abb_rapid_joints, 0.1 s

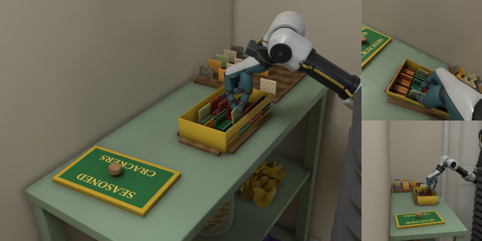R joints -3 9 126 2 -87 30, 403 -269 90, 3 17 -99, 92 -39 -4, 0, tips 15 38 124, 16 54 126, 7 45 63, -10 42 56, -22 42 51. Torso joints 428. Base. Camera 186 629 589, 33 -80 -50, -93 -35 -5
MoveAbsJ [-3.1,9.5,125.5,1.6,-87.1,30.2], vmax, fine, tool0;
g_MoveTo 0.0;
Set_thumb [14.8,38.4,124.1];
Set_index [16.5,53.8,125.6];
Set_middle [6.5,45.3,62.7];
Set_ring [-10.4,42.2,56.1];
Set_little [-21.9,41.6,51.1];
Set_torso [427.7];
Set_base [0.0,0.0,0.0];

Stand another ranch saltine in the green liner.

MoveAbsJ [-3.0,9.4,125.2,1.5,-86.9,30.2], vmax, fine, tool0;
Set_thumb [17.0,48.6,121.0];
Set_index [18.3,43.3,121.1];
Set_middle [6.5,44.5,63.0];
Set_ring [-10.6,42.4,55.9];
Set_little [-21.2,40.7,51.5];
Set_base [0.0,0.1,0.0];
